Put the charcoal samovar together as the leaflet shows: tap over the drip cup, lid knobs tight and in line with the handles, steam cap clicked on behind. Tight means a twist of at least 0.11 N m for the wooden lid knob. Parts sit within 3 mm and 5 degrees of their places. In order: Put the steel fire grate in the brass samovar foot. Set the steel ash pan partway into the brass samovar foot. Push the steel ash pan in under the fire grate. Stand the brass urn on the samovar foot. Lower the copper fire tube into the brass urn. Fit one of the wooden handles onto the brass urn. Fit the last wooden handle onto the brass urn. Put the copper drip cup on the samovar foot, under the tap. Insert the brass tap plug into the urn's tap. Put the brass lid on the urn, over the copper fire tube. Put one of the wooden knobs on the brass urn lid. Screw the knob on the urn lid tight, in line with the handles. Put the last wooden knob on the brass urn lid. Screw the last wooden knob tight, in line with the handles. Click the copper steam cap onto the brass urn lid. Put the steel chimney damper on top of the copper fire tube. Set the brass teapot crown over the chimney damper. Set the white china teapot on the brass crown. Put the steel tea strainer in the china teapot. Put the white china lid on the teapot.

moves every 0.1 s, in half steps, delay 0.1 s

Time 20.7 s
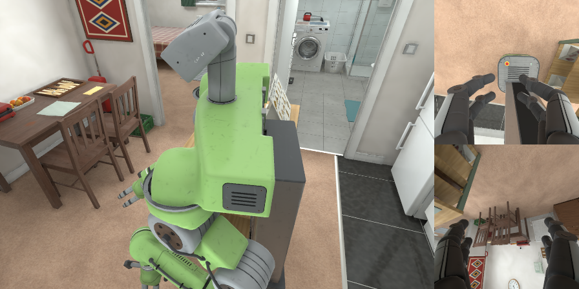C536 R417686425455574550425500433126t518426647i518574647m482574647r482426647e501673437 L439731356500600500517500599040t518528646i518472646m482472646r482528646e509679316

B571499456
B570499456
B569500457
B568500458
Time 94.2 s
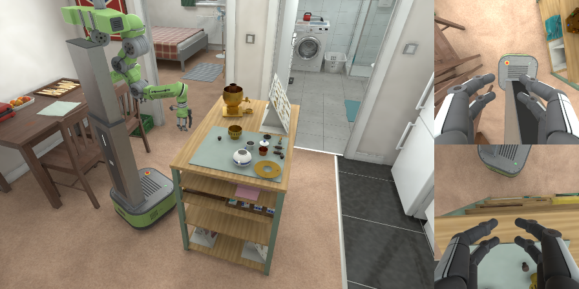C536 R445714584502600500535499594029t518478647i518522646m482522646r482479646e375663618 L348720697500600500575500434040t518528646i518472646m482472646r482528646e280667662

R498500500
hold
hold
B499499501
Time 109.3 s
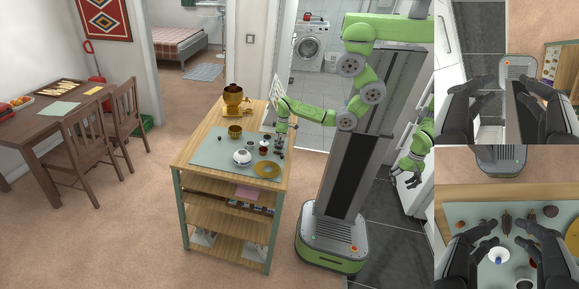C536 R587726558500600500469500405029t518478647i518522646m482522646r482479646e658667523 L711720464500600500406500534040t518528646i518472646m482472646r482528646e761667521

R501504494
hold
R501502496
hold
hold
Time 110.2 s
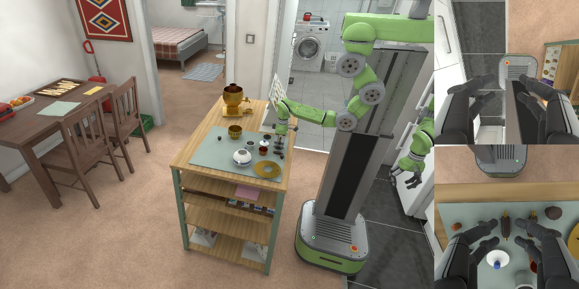C536 R587729557500600500469500405028t518479646i518522646m482522646r482479646e658667523 L711720464500600500406500534040t518528646i518472646m482472646r482528646e761667521

R500524498i500495500m500495500r500504500
R503512497t500504500i500495500m500495500r500504500
R503504497500500502500t500502500i500499500m500499500r500499500
R503502497t500503499i500494498m500494498r500505498
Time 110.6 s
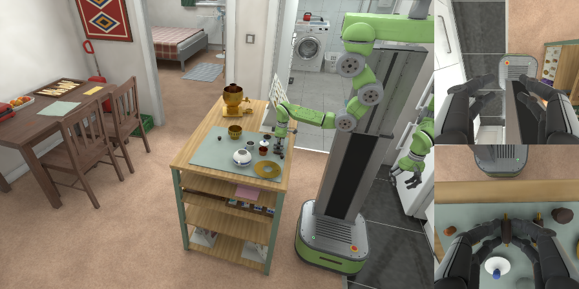C536 R587733558500600500469500405016t518484647i518516647m482515647r482484647e658669523 L711720464500600500406500534040t518528646i518472646m482472646r482528646e761667521

Rt500506497i500489495m500489495r500511496
Rt500509496i500486494m500486494r500514494
Ri500487495m500487495
Rt500508497r500515494
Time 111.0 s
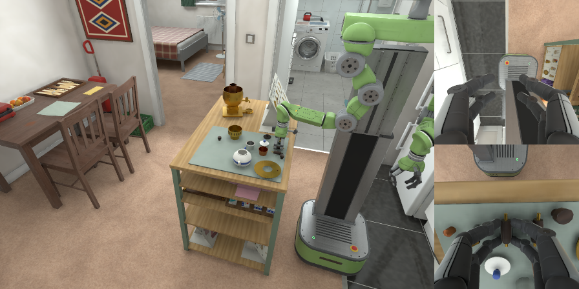C536 R587734558499600500469500405014t518485646i518514646m482514646r482484646e658669523 L711720464500600500406500534040t518528646i518472646m482472646r482528646e761667521

Rr500514495
R499488496
R495466495
R478442491500496500500
R459428484502492499500
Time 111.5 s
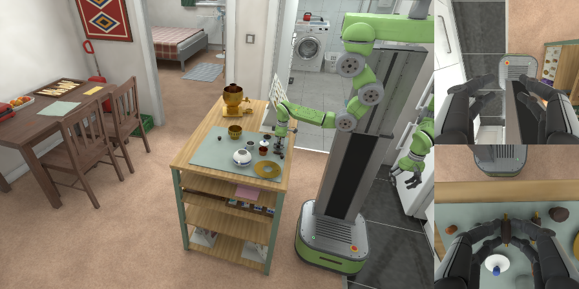C536 R587731557499600500469500405014t519484646i518514646m482513646r482485646e658668523 L711720464500600500406500534040t518528646i518472646m482472646r482528646e761667521

R438422477502490499500
R426424474500488500500
R420426473500488500500
R421428471502488500500
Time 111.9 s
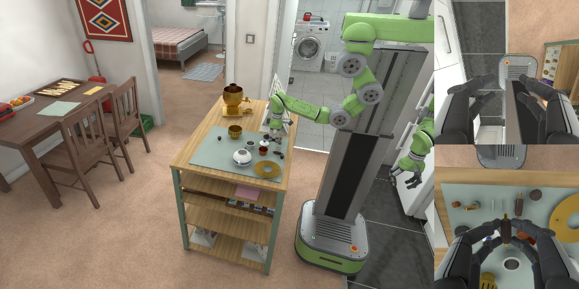C536 R573713553500600501476501403014t519484646i518514646m482513646r482485646e645664529 L711720464500600500406500534040t518528646i518472646m482472646r482528646e761667521

R419428470502486500500
R419430470500486500500
R419430468500486500500
R419432468501486502500
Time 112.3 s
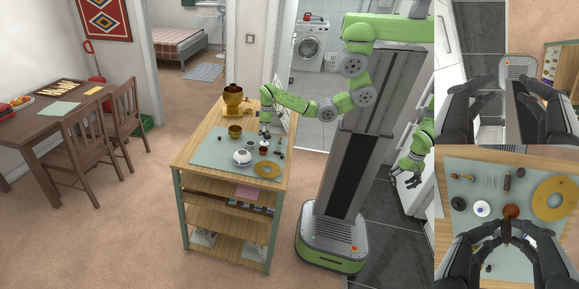C536 R556699548500600502485502401014t519484646i518514646m482513646r482485646e628656532 L711720464500600500406500534040t518528646i518472646m482472646r482528646e761667521

R419430468501486502500
R419430468501486502500e411438501 Le506504491
R422428467500486502500e416428498 Le506506491
R426426466500486502500e418428497 Le504506491
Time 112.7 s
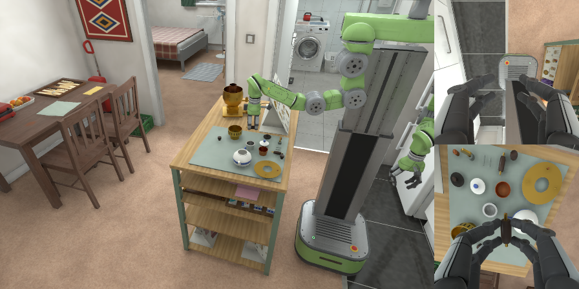C536 R541686542500600503494503400014t519484646i518514646m482513646r482485646e615647532 L711720464500600500406500534040t518528646i518472646m482472646r482528646e761667521

R432420467498486501500
R438416467498486501500
R452418470498488501500
R466424471498488501500
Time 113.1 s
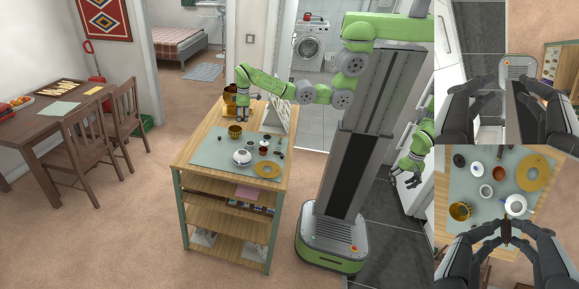C536 R524668535500600502505502400014t519484646i518514646m482513646r482485646e598628530 L711720464500600500406500534040t518528646i518472646m482472646r482528646e761668521

R479438476498490501500
R488454483498494500500
R496474489498496500500
R499488494
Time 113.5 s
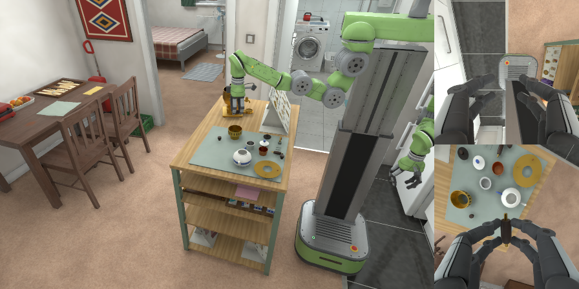C536 R520657532500600500511500401014t519484646i518514646m482513646r482485646e594620529 L711720464500600500406500534040t518528646i518472646m482472646r482528646e761668521

hold
hold
hold
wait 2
R505500497
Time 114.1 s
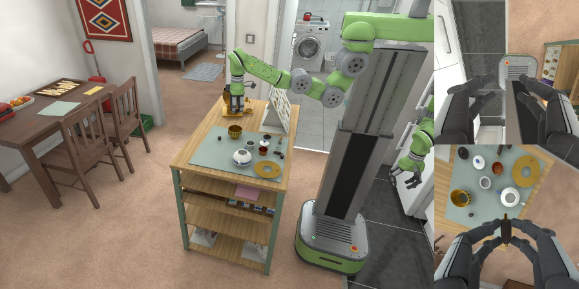C536 R520656531500600500512500401014t519484646i518514646m482513646r482485646e594619529 L711720464500600500406500534040t518528646i518472646m482472646r482528646e761668521

hold
Rm500489495r500514494
hold
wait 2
B496501499
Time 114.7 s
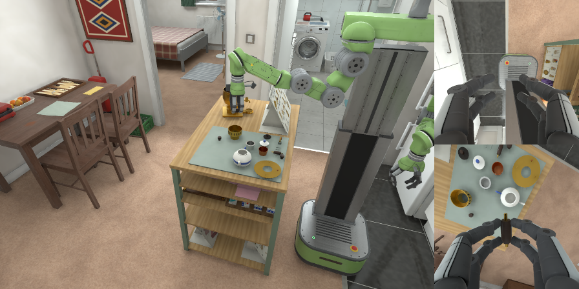C536 R520656531500600500512500401014t518485646i518514646m482514646r482485646e594619529 L711720464500600500406500534040t518528646i518472646m482472646r482528646e761668521

B491501499
R506500499 B485500498
B479500497
B473500496
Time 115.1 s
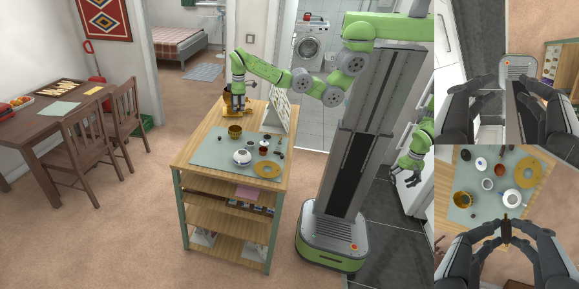C536 R522656535500600500512500401014t518485646i518514646m482514646r482485646e595619532 L712720467500600500406500535040t518528646i518472646m482472646r482528646e762668524

B467500496
B462500495
B457501494
B452501494
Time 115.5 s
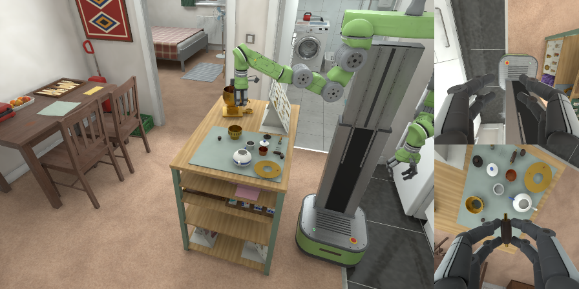C536 R526656551500600500510500401014t518485646i518514646m482514646r482485646e600619546 L716720481500600500407500536040t518528646i518472646m482472646r482528646e767668535

B447501493
B443501493
B440501492
B437501492
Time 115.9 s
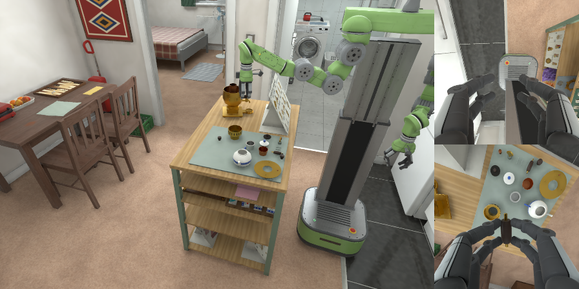C536 R535656575500600500508500400014t518485646i518514646m482514646r482485646e607619567 L723720501500600500407500537040t518528646i518472646m482472646r482528646e774668553

B434501491
B431501491
B429501491
B429501491
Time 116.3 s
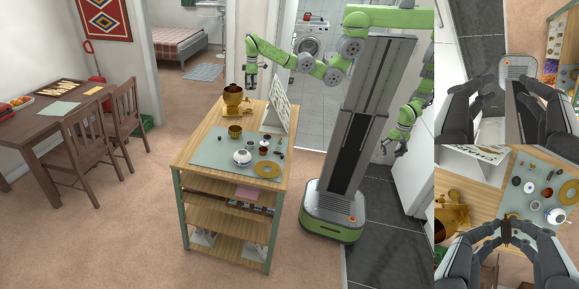C536 R547656608500600500506500400014t518485646i518514646m482514646r482485646e621619602 L734720529500600500408500540040t518528646i518472646m482472646r482528646e788668583

B428501491
B427501491
R500500498 B428501492
B428502492
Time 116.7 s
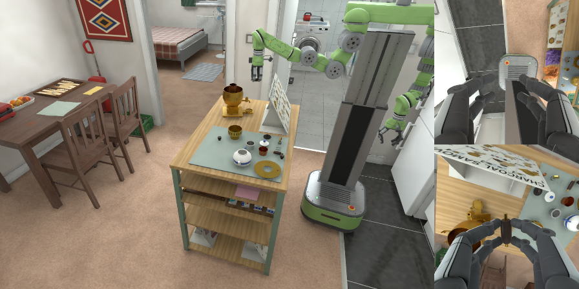C536 R559656636500600500503500400014t518485646i518514646m482514646r482485646e630619625 L743720553500600500409500542040t518528646i518472646m482472646r482528646e797668602

B430502492
B432502492
B435501492
B437501493
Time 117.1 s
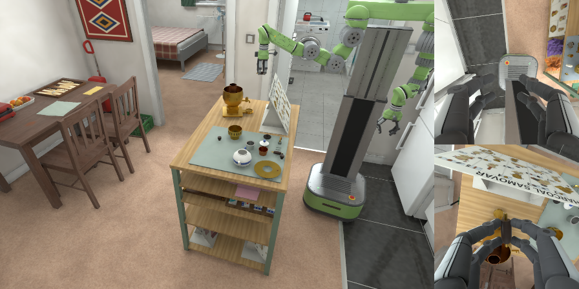C536 R572656666500600500501500400014t518485646i518514646m482514646r482485646e642619653 L754720578500600500410500544040t518528646i518472646m482472646r482528646e809668626

B441501493
B444501493
B448501493
B453501494
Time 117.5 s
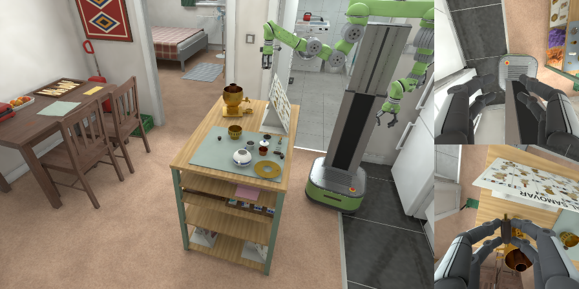C536 R583656691500600500499500400014t518485646i518514646m482514646r482485646e654619678 L763720600500600500411500546040t518528646i518472646m482472646r482528646e820668647

B458501495
B464500496
B469500496
B475500497
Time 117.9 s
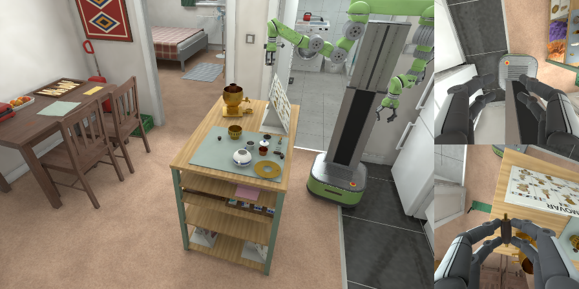C536 R592656710499600499497499400014t518485646i518514646m482514646r482485646e664619698 L771720616500600500412500548040t518528646i518472646m482472646r482528646e830668664

B480500498
B487500499
B493500499
hold
